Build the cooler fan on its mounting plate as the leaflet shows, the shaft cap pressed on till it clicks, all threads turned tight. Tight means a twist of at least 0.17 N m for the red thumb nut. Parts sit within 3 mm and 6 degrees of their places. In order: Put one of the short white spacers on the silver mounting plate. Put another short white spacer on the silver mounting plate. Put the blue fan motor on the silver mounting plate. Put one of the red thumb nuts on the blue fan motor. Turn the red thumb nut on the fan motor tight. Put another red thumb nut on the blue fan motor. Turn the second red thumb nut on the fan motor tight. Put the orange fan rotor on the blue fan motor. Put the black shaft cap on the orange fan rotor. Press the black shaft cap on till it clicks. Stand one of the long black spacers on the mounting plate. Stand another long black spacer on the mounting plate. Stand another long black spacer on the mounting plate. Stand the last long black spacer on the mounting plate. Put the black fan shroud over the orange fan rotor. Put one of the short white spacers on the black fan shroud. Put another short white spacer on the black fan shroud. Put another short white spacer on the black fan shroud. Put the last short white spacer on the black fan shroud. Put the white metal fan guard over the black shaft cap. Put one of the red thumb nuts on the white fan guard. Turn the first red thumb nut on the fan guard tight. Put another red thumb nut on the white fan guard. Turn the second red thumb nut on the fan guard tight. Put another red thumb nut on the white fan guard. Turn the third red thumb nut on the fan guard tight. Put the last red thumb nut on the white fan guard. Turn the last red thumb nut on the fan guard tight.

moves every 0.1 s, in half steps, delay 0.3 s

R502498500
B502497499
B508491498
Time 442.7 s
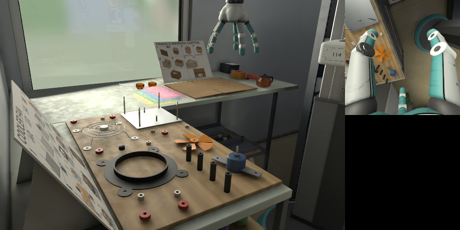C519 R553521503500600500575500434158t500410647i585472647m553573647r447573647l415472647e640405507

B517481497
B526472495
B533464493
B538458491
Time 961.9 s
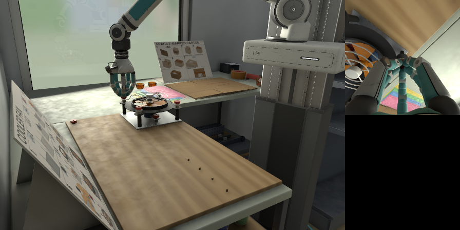C519 R448573540499600500485499599011t500486647i514495646m506510646r491512647l486496647e526447525

R504510499498610498500
R504510499498610498500m508511506r501497499
R504510499500610500500
R504510499500604500500m508511506
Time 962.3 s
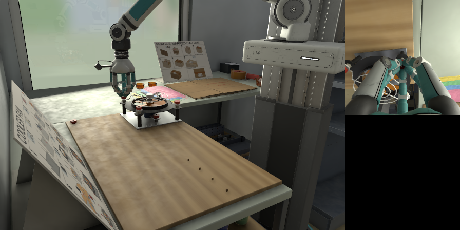C519 R448573540499600500567500574012t500486647i514495646m507511646r491513647l487495647e526447525

R504510499500568500500r501497499
Rr501497499
R504510499498506500500r501496498
hold
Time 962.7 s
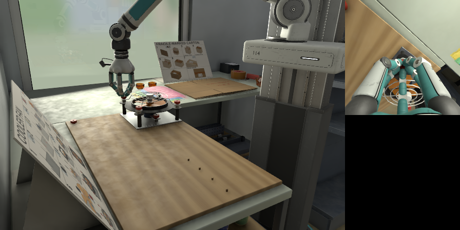C519 R448573540500600500600500509013t500486647i514495646m508511647r492513647l487495647e526447525

hold
R504500501
R504492501500494500500
R506492501500458500500m505509504r500498499
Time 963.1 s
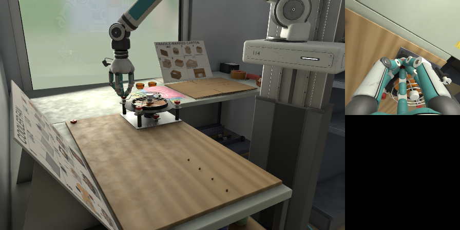C519 R448573540500600500600500505013t500486647i514495646m509511647r492512647l487495647e526447525

R504492499500420502500m496495497r499501501
R504496499500400502500m494491495r499502501
R502496500500394500500l500501500
R502498500500394500500
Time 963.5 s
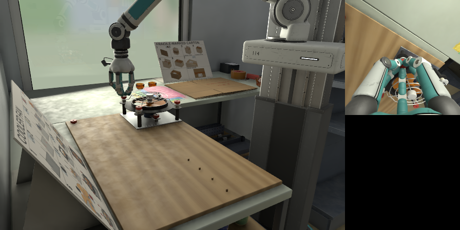C519 R448572540500600500597500525018t500486647i514495646m515521652r492509646l487495647e527446525

R502498500500394500500m499498499
R504498501500396500500
R502498500500396500500
R502498500500394500500
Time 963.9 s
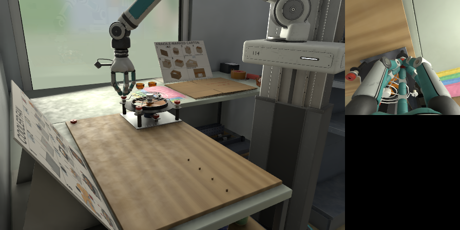C519 R448572540500600500552500585013t500486647i514495646m509513647r491511647l486496647e527446525

R502498500500394500500
R504498499498394500500
R504498499498394500500
R502498500500394500500
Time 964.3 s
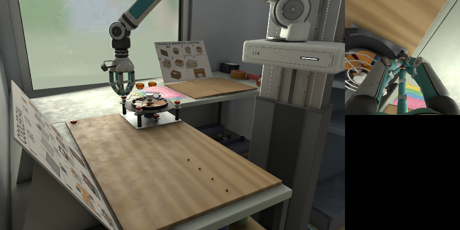C519 R448572540500600500477500597013t500486647i514495646m509512647r491511647l486496647e527446525

R502498500500394500500
R502498500500396500500
R502498500500396500500
R502498500500394502500
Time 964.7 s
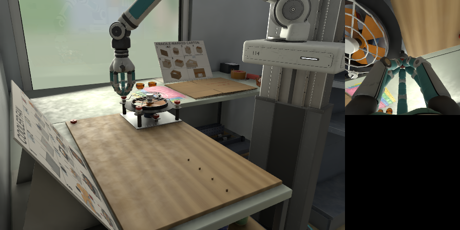C519 R448572540500600500415500553013t500486647i514495646m509512647r491511647l486496647e527446525

R504498499500394500500
R504496501500394500500
R502496500500394500500
R502498500500394500500
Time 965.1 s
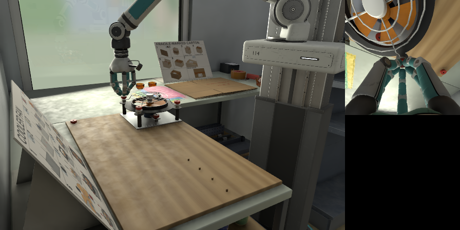C519 R448572540500600500401500488013t500486647i514495646m509512647r491511647l486496647e527446525

R502498498500394500500
R502498498500396500500
R504498501500396502500
R504498501500394502500
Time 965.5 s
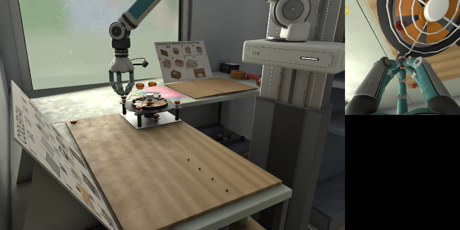C519 R448572540500600500446500416013t500486647i514495646m509512647r491511647l486496647e527446525

R502496500500394500500
R502498500500394500500
R502498500500394500500
R504498501500396500500
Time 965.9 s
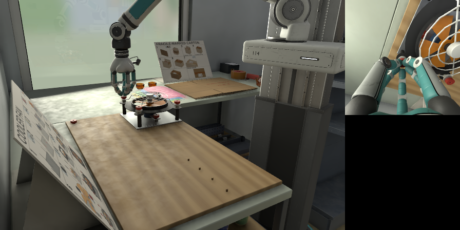C519 R448572540500600500520500402013t500486647i514495646m509512647r491511647l486496647e527446525

R504504499500422500500
R504516499500464500500
R502516500500518500500
R502508500500568502500
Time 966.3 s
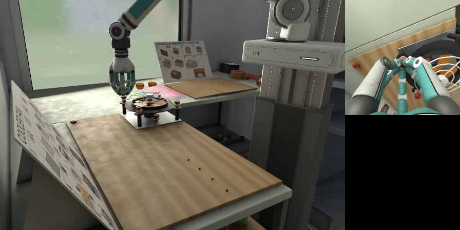C519 R448572540500600500582500442013t500486647i514495646m509512647r491511647l486496647e527446525

R502508500500596500500t500499500i500500501l500499500
R502508500500604500500m499499500
R502508500500606500500
R502508498500608500500l500499500
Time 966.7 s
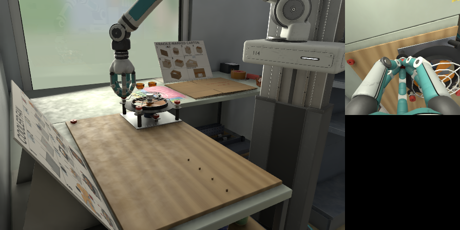C519 R448573540500600500567500426013t500487647i514495646m509512647r492512647l487496647e526447525

R502508498500608500500l500499500
R502508498500608500500i501501501m499499500l500499500
R502508500500606500500
R502508500500606500500
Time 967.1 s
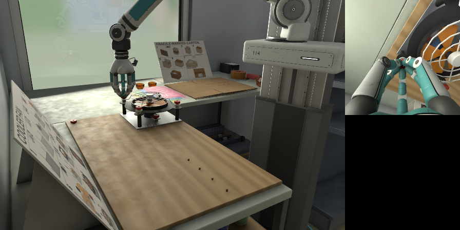C519 R448573540500600500497500400013t500486646i513495646m509512647r491512647l486496647e526447525

R502508498500608502500i501502501m499499499
R504508499500608502500
R504508499500606500500i502503501
R502508500500606500500t500499501
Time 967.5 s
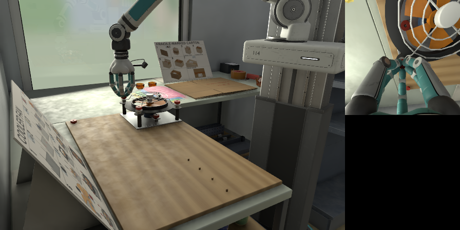C519 R448573540500600500428500430012t500486646i513494646m508511647r491511647l486495647e526447525

R502508500500608500500l501499500
R502508498500608500500i503504500m500501500
R502508498500608500500i503505500
R502508498500608500500t500501500i504506501
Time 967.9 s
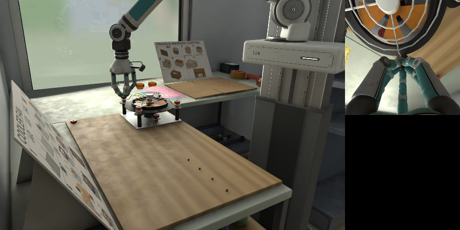C519 R448573540500600500400500500012t500485647i512493647m508511646r493512647l486496647e526447525

R504508499500606500500t500501499m501501501l502496500
R502508498500606500500
R502508498500608500500i502502501l502496500
R503508496500608502500
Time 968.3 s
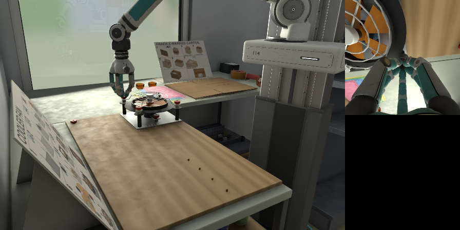C519 R448573540500600500428500570012t500486647i514496646m508511646r492512647l486497646e526447525

R503508496500608502500i499500500m499500500
R503508496500606500500t500499501i499500500l502494501
R501508496500580500500i498499499l503493500
R501508496500540500500i498499499l503493500
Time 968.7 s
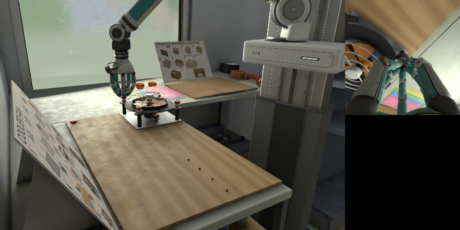C519 R448573540500600500497500600012t500487646i516498647m509512647r493512647l486498646e526447525

Rt500498501m498500499r498499500
R500508498t500498502i498499499l503492501
Rt500497502l502491501
R500502498t500493501i502498498m500503499r497503500l499490500
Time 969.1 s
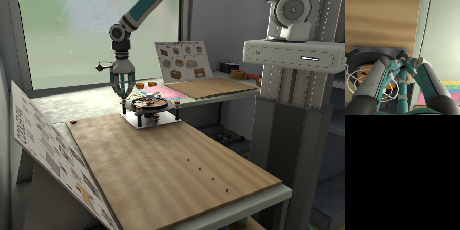C519 R448573540500600500541500591012t500487646i515497647m510511647r492512647l486498646e526447525

R500496498t500488501i506497499m504507500r496506500l494489500
R502492498500504502500t500488500i508497500m505507500r496507500l491494500
R502490498500506502500t500496500i506498501m505505501l493503500
R504496501i503499501l496506501
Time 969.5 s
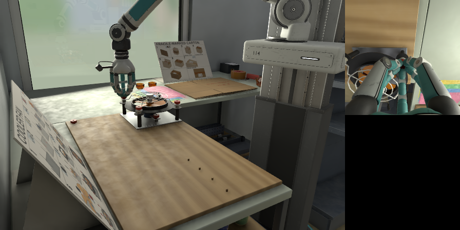C519 R448573540501600500541500591016t500483647i515495646m508513646r490512646l487490647e526447525

R502504500500498500500t500502499r500501500l498505500
R502510500500494500500
R502512500500492500500t500501500
R504510501500484500500
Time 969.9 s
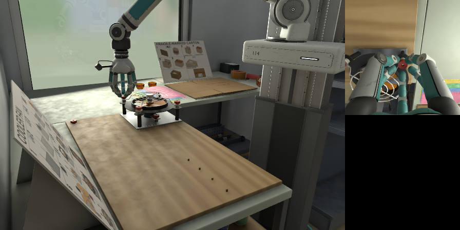C519 R448573540500600500543500590030t500476647i521493646m513518646r487518646l479491647e526446525

R504508501500474500500
R502504498500478502500
R502500498500490502500
hold
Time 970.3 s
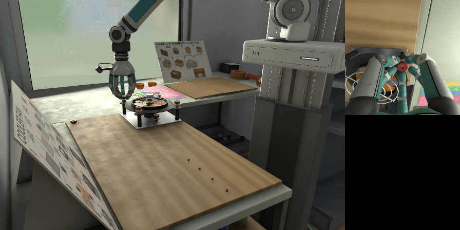C519 R448575540500600500534500594029t500477647i522493647m514519646r487518646l478493647e525448525

R504498501t500501500
Rt500504500i496501500m498497500r502497500l503501500
Rt500505500i495502500m496494500r504494500l507502500
Rt500506500m497496500r503496500l504502500
Rt500506500i495502500m497496500r503496500l505502500
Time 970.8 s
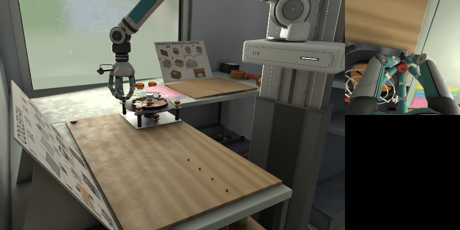C519 R448576540500600500527500596029t500478647i522493647m514519646r487518646l479493646e525448525

Rt500501499i498501499m498498499r502498499l502501499
Rt500507495i489503493m492490493r507490493l512504493
Rt500513491i481506488m487483487r513482487l520507487
Rt500515492i480506488m487482487r513482487l521507487
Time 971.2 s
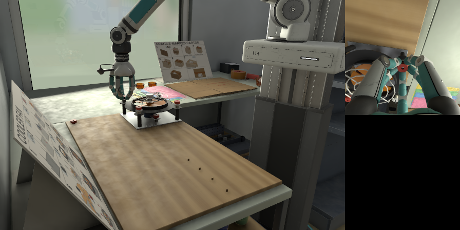C519 R448576540500600500527500596021t500483648i518495647m511515648r489515648l482494648e526448525

R502496500500506500500t500511494i484505491m489486490r511486490l516507490
R502496500500514500500i485504491
R502496500500522500500m489487490
R502496500500524500500
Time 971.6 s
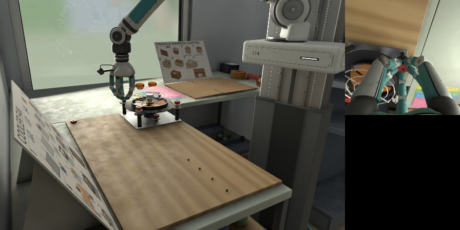C519 R448576540500600500529500596018t500484646i516495646m511514646r490514646l484493646e525448525

R502496500500524500500
R502496500500524500500t500512493i484506490m486487489r509483489l517505490
R502496500500524500500t500513492i482508488m484486487r510481487l519505488
R502496500500524502500t500515491i480508487m482484486r511479486l521505487
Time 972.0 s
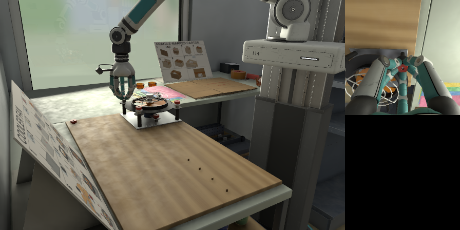C519 R448576540500600500544500590018t500484646i516494646m513513646r491515646l484495646e525448525

R502496500500526502500t500516491i479509486m481484485r512478485l522506486
R502496500500526500500
R502496500500524500500r511478485
R502496500500524500500
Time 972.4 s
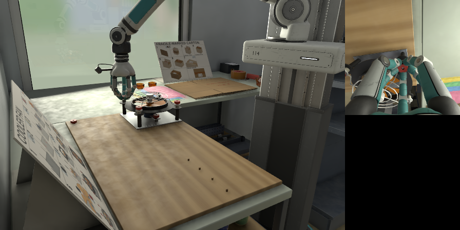C519 R448576540500600500559500581018t500484646i516494646m512513646r491515646l484495646e525448525

R502496500500526500500
R502496500500526500500i480509486m480485485l522505486
R502496498500518500500
hold
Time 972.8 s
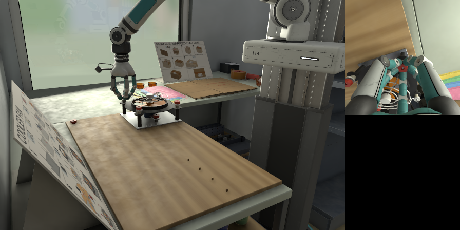C519 R448576540500600500571500570018t500484646i516494646m512513646r491515646l484495646e525448525

Rr509477485
hold
Rt500515491i481509487m481484485r510478485l521505487
Rt500507496i490505495m491492494r504489494l510502495
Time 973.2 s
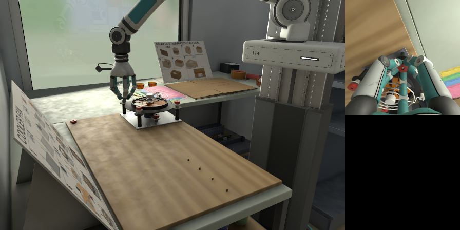C519 R448576540500600500578500563018t500484646i516494646m512513646r492516646l484495646e525449525

Rt500499500i499500500m499500500r500500501l501500500
Ri501500500m500501500r500501500l499500500
hold
Rt500499500i500500499m500500499r500500499l500499499
R504498501i501500499m500501499r499500499l499499499
Rt500496499i503499499m501502499r498502499l497499499
Rt500497500m501502499l497499500
Rt500498500i501499500l498500500
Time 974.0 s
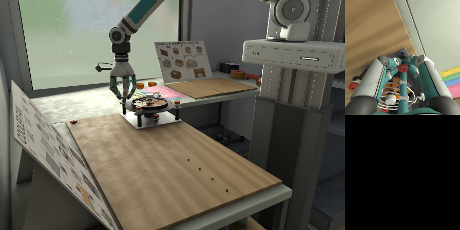C519 R448576540500600500578500563023t500482646i518494646m514515647r491518647l482494646e525448525

Rt500499501i501500501m499501501r499500501l499500501
R502498500500478500500m499501501r498499501
R502498500500446500500m498501501l499499501
R502498500500424502500t500499500
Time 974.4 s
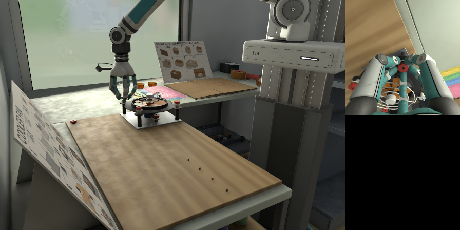C519 R448576540500600500578500563028t500479646i520493646m515517646r489520646l480494646e525448525

R502498500500416502500
R504496501500436500500
R504498501500470500500i501500500
hold
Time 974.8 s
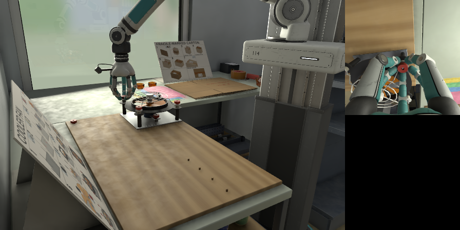C519 R448576540500600500546500589028t500478647i521493646m513518647r487519647l479493646e525448525

Rm499499500r500499500
Rt500504500i497501500m497497500r502496500l503501500
Rt500505500i493502500m497496500r503495500l504502500
Rt500505500i496502500m497495500r503495500l505502500
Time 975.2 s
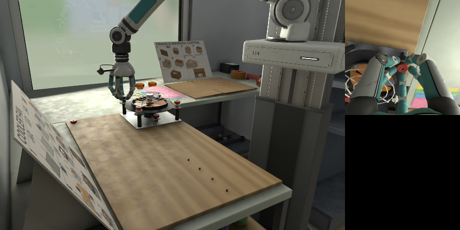C519 R448576540500600500527500596028t500478647i522493646m513518647r487518647l479493647e525448525

R502496498t500505500i495502500m499499499r501499499l505502500
Rt500501500i499500500m498498499r502497499l501501500
Rt500508495i490503494m493490493r507489493l510503494
Rt500513491i482506488m487482487r513481487l518505488
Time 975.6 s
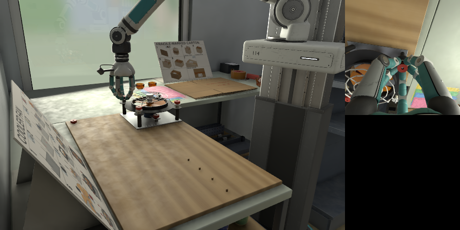C519 R448576540500600500527500596022t500482648i517495647m511516648r489516648l483494648e525448525

Rt500517489i477507484m484477483r516477482l523507484
R502496500500506500500i478507485m485478484r515478483l522508485
R502496500500516500500t500516491i479507486r514478484
R502496498500522500500m486479485
R502496498500524500500i480509487
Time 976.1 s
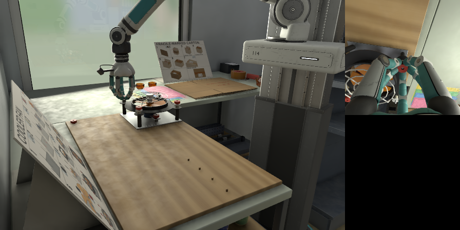C519 R448576540500600500527500596018t500483646i515495646m510514646r490515647l484494646e525449525

R502496498500524502500
R502496498500524502500i480510486r511477484l522505485
R502496500500524500500i480511486m483481484r510476484
R502496500500524500500i480512486r509475484l522503486
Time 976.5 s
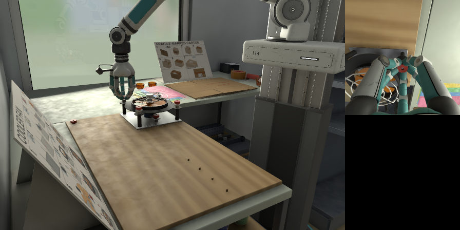C519 R448576540501600500542500591018t500484646i515493646m511513647r492516647l484496646e525448525

R502494498500526500500
R502494498500526500500i481515486m481483484r508475484l523501486
R502496498500526500500
R502496498500524500500i481516485m480484484r507474484l523500486
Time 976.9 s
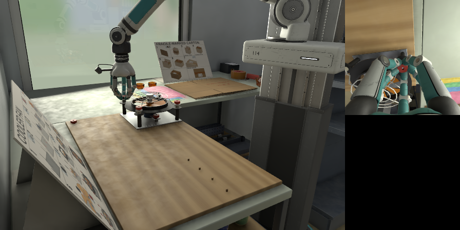C519 R448576540500600500557500582018t500484646i514492646m512512646r493516646l484497646e525448525

R502494500500524500500
R502494500500526500500i482517485r506473484l523499486
R502496498500520502500
hold
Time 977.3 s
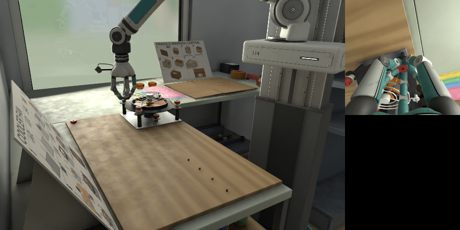C519 R448576540500600500569500572018t500484646i514492646m512512646r493516646l484497646e525449525

hold
Rt500511494i486511490m487487490r507481489l517501491
Rt500503499i496503498m496496498r502494498l505501498
Rt500499500i500499500m501500500r500501500l500501500
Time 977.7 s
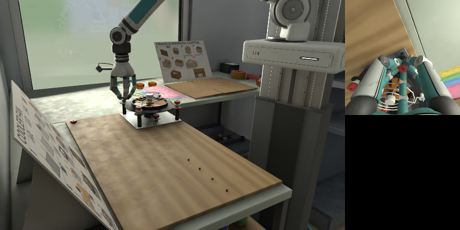C519 R448576540500600500578500563018t500484646i515494646m510513646r491515647l484495646e525448525

R502496498i501499500l500500499
Rt500499499m500500499r499500499l500499499
Ri501500499m500500499r499500499l499499499
Rt500497500i503499499m501502499r498501499l497499500
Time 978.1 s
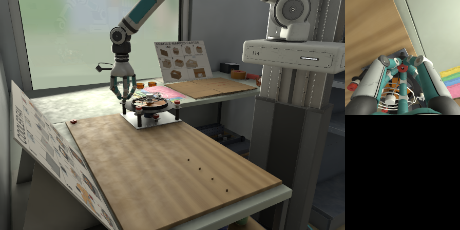C519 R448576540500600500578500563022t500482647i516493646m512515647r491517648l482496647e525448525

hold
Rt500498500i502500500r498501500l499499500
hold
R504498501500492500500
R504498501500462500500
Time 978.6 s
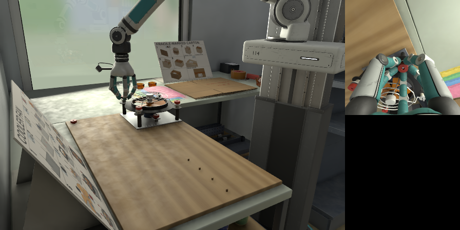C519 R448576540500600500578500563027t500479646i519492645m513517646r489519646l480494646e525448525

R504498501500432500500i501500501m500501500r499500500l499500500
R502498500500418500500t500499501i501501501r499499500l499499501
R502498500500424500500i501501501r499499500
R502498500500454500500l499499501
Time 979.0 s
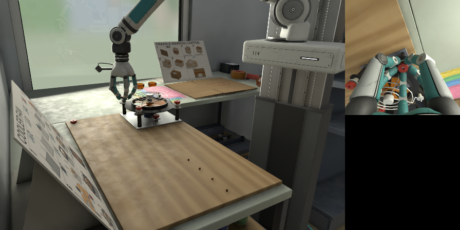C519 R448576540500600500565500576028t500479646i520492646m514517646r488519647l480494646e525448525

R502496500500484500500
hold
Rt500503500i498501500m498499500r501498500l502501500
R504498499t500505500i495502500m497497500r503496500l505502500
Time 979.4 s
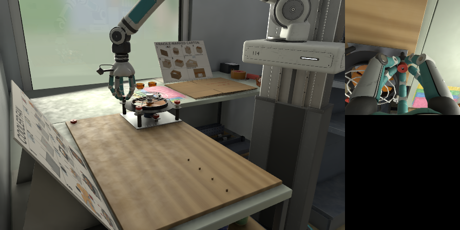C519 R448576540500600500527500596029t500478647i521493647m514518646r487519647l479493647e525448525

Rt500505500r503495500l505502500
Rt500506500i495502500m497496500r503495500l505502500
R502498500t500503499i498501499m500499499r501498499l502501499
Rt500507496i489503494m494492495r506491494l511503494
